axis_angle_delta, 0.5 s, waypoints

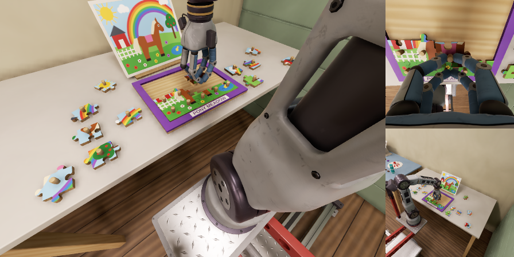R 618 -109 75, 0 -1 -100, 1 -100 1, 8, tips 18 -11 146, 18 13 146, -18 7 146, -18 -5 146. Base. Camera 301 146 328, 49 -36 -79, -59 -81 0

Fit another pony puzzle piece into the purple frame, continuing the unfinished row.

position: -0.4 1.1 -2.4; rotation: 0.33 0.02 -0.95 1.4; gripper: 0.0; thumb: 0.0 0.5 -0.2; index: 0.0 -0.8 -0.3; middle: 0.0 -0.7 -0.3; ring: 0.0 0.8 -0.3
